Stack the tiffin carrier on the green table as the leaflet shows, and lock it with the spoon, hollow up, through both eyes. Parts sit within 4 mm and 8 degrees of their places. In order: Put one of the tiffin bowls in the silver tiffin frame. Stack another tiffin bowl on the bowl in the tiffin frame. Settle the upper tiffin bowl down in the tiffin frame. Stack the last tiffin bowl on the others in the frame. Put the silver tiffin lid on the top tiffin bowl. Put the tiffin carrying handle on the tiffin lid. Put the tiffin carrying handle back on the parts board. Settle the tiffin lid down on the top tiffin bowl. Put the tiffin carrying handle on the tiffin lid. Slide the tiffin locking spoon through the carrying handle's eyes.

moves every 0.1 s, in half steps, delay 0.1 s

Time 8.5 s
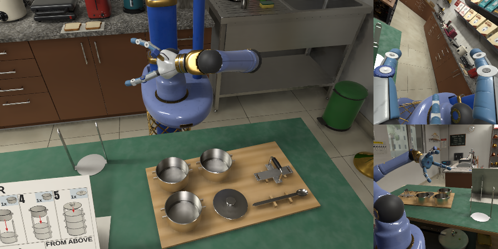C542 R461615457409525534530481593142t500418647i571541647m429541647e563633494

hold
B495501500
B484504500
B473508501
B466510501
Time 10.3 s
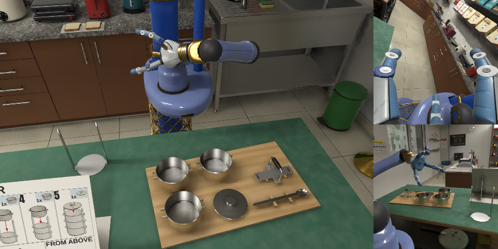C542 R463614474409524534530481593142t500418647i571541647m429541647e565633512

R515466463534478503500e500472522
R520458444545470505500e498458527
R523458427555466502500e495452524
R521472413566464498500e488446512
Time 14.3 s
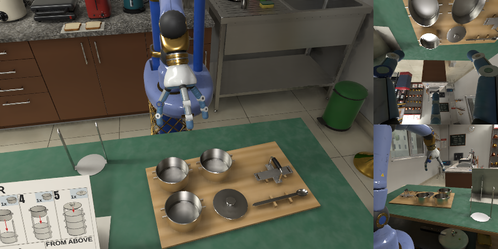C542 R496627393510584447593473475134t500425647i565538647m435538647e487570505

R498586451504496500500t500511502i484490502m516490502
R498588451504496500500t500494498i509505497m491505497
R498588449504496500500t500495498
R498588449505496502500
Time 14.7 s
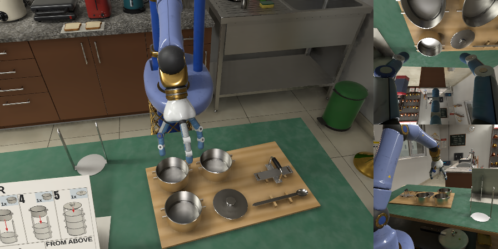C542 R496646382511587452594475476117t500431649i557532649m443533649e487578490

R498584451505496502500
R499572457
R498556466500498500500
R498536479500498500500
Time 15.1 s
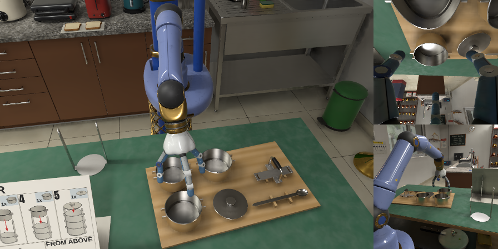C542 R495664372511589455595477478134t500425647i565537647m435537647e486589477

R500520489
R500508496500500500500
hold
hold
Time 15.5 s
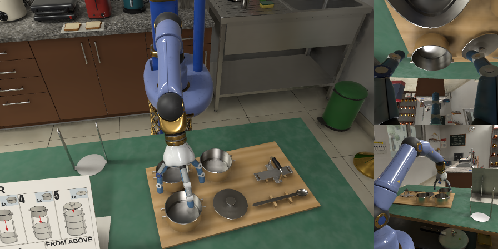C542 R495668369512589456595477479134t500425647i565537647m435537647e486591475

hold
hold
R498520481510502502500
R496544465519502505500
R498562466517502504500
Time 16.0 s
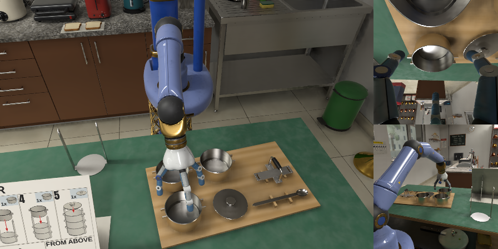C542 R495672366510592463595480476134t500425647i565537647m435537647e487599469

R498564481510502502500
R499556492
R500546496
R500524500
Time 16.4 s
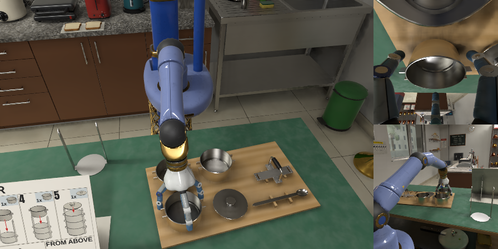C542 R495685363509594467595482474134t500425647i565537647m435537647e488608463

R501506502
hold
hold
Rt500507500i495498500m505498500
Rt500512500i491495500m509495500
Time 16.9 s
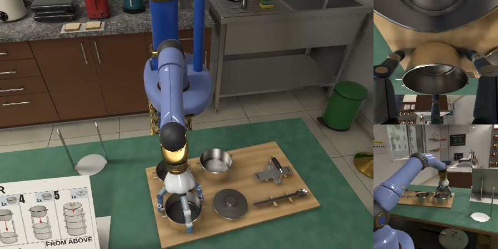C542 R495686363509594467595482475132t500426647i564537647m436537647e488608463

Rt500512500i490494500m510494500
Rt500508500i490494500m509494500
Rt500498500i495497500m505497500
Rt500498501i494497501m506497501
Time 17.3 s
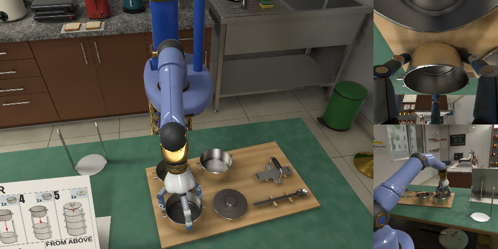C542 R495686363509594467595482475112t500436647i555532647m445532647e488608463

Rt500505501i488493501m512494501
Rt500511502i482490501m518490501
Rt500511501
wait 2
R498472501
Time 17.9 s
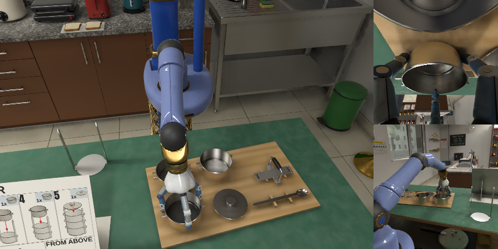C542 R495686363508594467595482474109t500435648i553530647m447530647e488608463

R496442502m516492500
R486418508
R472408516
R452410525500498500500
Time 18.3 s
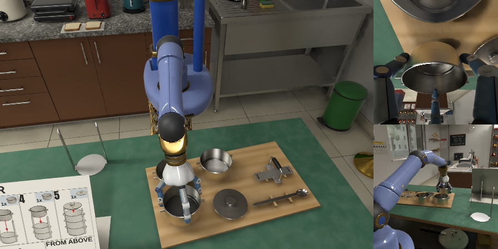C542 R493672364508594466595482474109t500434648i554530647m448529647e486602467

R434420535
R426428540501498497500
R426428540
R424432541502496499500
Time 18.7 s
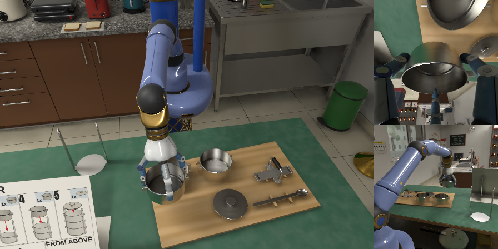C542 R478655372510594466595481475109t500434648i554530647m448529647e478592475

R422434542
R419438543
R415446545500498500500
R411454547
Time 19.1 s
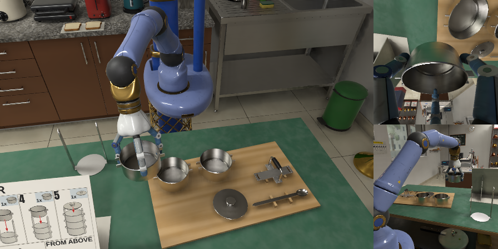C542 R461642381511594467595481477109t500434648i554530647m448529647e471585483

R409462547
R408472550
R406478551
R404486550
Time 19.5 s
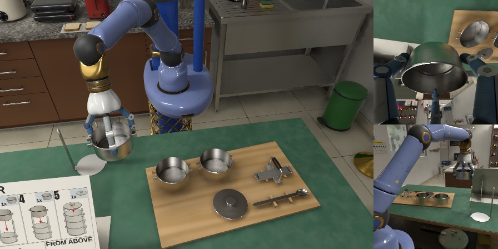C542 R441634392511594467596481478109t500434648i554530647m448529647e463582489

R404494550
R409498547
R417500546500500500500
R435502536
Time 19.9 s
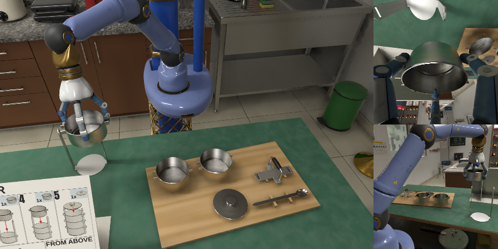C542 R421633403511594467596481478109t500434648i554530647m448529647e455582494

R456502523
R479500511m514492500
hold
hold
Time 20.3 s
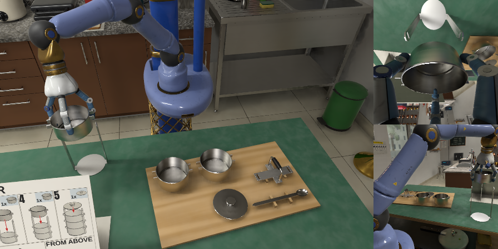C542 R413633408511594467596480478109t500434648i554530647m448529647e453583495

hold
R494502522
R488506544501502502500
R489512550503502501500
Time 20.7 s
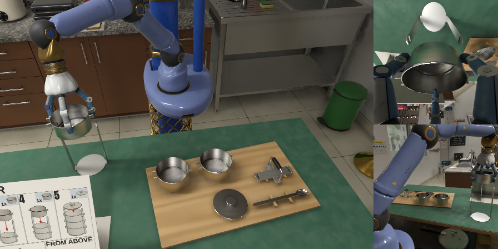C542 R412634413511594467596481477109t500434648i554530647m447529647e454580498

R490522543503502501500
R493536525
R498542510
R499548503
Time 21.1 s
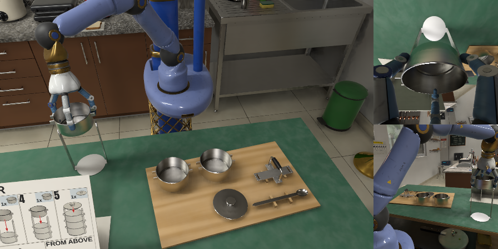C542 R410641419510594468595482476109t500434648i553530647m447529647e455577502

R500548500
R500548500
R502550499
R503562501
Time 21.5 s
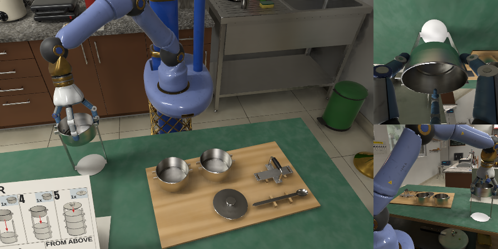C542 R410653419510594468595482476109t500434648i553530647m448529647e454578501

R501576502
R500584500
R500586500
R501584502
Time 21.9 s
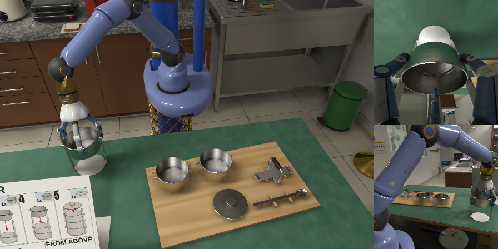C542 R410671419510594468595482476109t500434648i553530647m448529647e450582498

R500576500e489520479
R501560502
R501540502
R501526502
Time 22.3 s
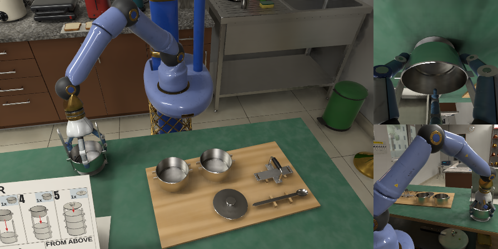C542 R410685419510594468595482476109t500434648i553530647m448529647e448586494

R500520500
R500510500
Ri485491500
hold
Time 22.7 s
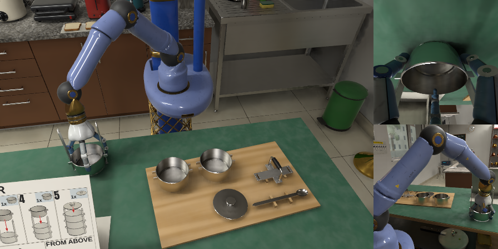C542 R410687419510594468595482476109t500434648i553530647m448529647e447587494

hold
Rt500506501i492495501m507496501
Rt500501500i499500500m500499500
Rt500499500i501501500m499500500
Rt500498500i501501500m499501500
Rt500498500i502501500m499501500
R500500500t500497500i502501500m498501500
Rt500496500i505503500m494504500
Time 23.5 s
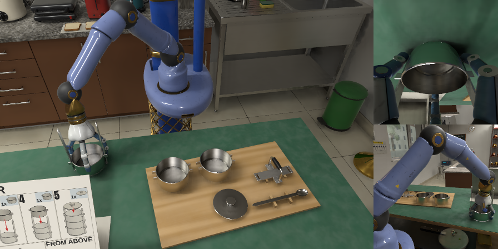C542 R410688419510594468595482476114t500432648i555531647m445530647e447587494

Rt500498499
hold
Rt500501499i502501499m499502499
Ri501501499
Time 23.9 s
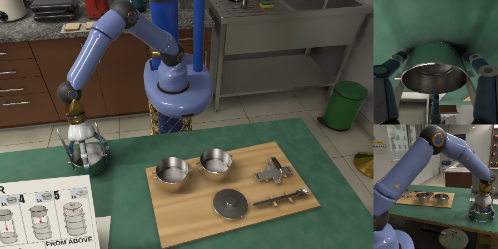C542 R410688419510594468595482476124t500430646i560534647m440535647e447587494

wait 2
R500476500t500495500i505503500m495503500
R500450500
R500424500m496502500
R500406500
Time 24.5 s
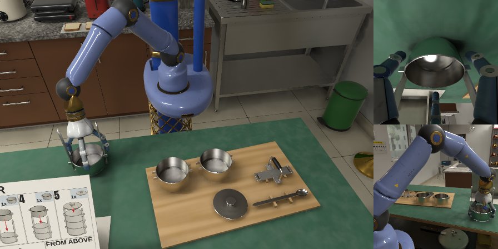C542 R410680419510594468595482476134t500425646i565537647m435537647e449583496

R500396500
R500394500
R500392500
R500392500
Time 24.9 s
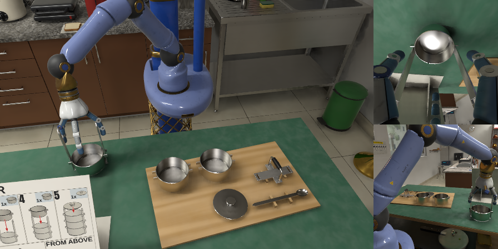C542 R410657419509594468595482476135t500425646i565538647m435537647e454578501

R506396498
R520404496497500499500
R553434491488504498500
R585466485483506496500
